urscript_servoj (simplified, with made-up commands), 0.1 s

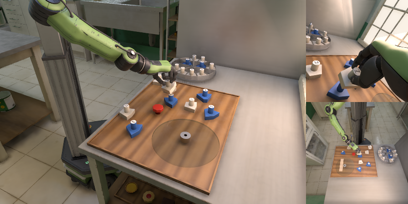R joints -36 57 89 11 61, 373 -432 134, 38 16 -91, 92 3 39, 15, tips 15 32 124, 25 62 125, 6 62 124, -10 42 56. Torso joints 866. Base. Camera 139 -1204 568, 18 81 -56, 97 -22 -1
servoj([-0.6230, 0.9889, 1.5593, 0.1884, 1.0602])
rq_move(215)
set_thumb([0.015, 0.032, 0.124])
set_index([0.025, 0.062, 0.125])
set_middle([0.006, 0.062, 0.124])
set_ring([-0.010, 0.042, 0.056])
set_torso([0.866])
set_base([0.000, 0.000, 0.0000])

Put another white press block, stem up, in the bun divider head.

servoj([-0.4864, 0.8127, 1.6508, -0.0452, 0.8915])
rq_move(254)
set_thumb([0.017, 0.047, 0.119])
set_index([0.023, 0.054, 0.122])
set_middle([0.006, 0.056, 0.122])
set_base([0.000, 0.000, 0.0001])
